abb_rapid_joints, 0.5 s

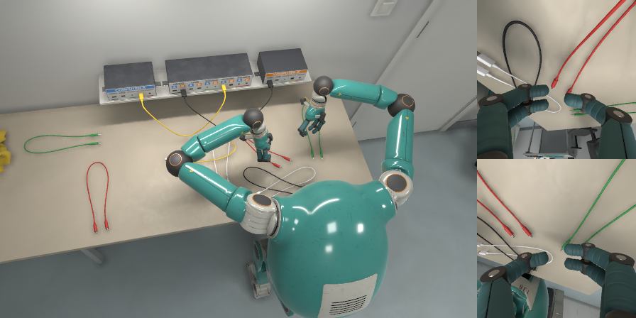R joints 116 56 -72 103 -66 94 -41, 435 -83 104, -28 5 -96, 39 -90 -17, 21, tips 0 -20 130, 12 18 131, -12 19 131. L joints 85 65 -39 126 -77 89 56, 380 101 85, -16 -35 -92, 92 -39 -1, 20, tips 0 19 129, 12 -18 130, -12 -18 131. Torso joints 354. Base. Camera -224 472 1347, 42 -18 -89, -20 -97 10
T_ROB_R: MoveAbsJ [116.0,56.3,-71.6,102.7,-66.5,94.4,-40.9], vmax, fine, tool0;
T_ROB_R: g_MoveTo 21.2;
T_ROB_R: Set_thumb [0.0,-19.9,129.7];
T_ROB_R: Set_index [11.5,18.3,130.8];
T_ROB_R: Set_middle [-11.5,18.5,130.9];
T_ROB_L: MoveAbsJ [84.9,65.3,-39.5,126.5,-77.2,88.9,56.2], vmax, fine, tool0;
T_ROB_L: g_MoveTo 20.3;
T_ROB_L: Set_thumb [0.0,19.2,129.4];
T_ROB_L: Set_index [11.5,-18.1,130.5];
T_ROB_L: Set_middle [-11.5,-18.4,130.8];
Set_torso [354.5];
Set_base [0.0,0.0,0.0];

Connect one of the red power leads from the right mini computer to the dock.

T_ROB_R: MoveAbsJ [119.2,54.0,-75.2,112.4,-77.9,98.1,-54.1], vmax, fine, tool0;
T_ROB_R: g_MoveTo 21.6;
T_ROB_R: Set_thumb [0.0,-20.0,129.8];
T_ROB_R: Set_index [11.5,18.4,130.7];
T_ROB_R: Set_middle [-11.5,19.3,130.6];
T_ROB_L: MoveAbsJ [93.5,51.2,-51.4,125.7,-84.1,98.3,52.8], vmax, fine, tool0;
T_ROB_L: Set_thumb [0.0,20.0,129.6];
T_ROB_L: Set_index [11.5,-18.2,130.4];
T_ROB_L: Set_middle [-11.5,-18.5,130.7];
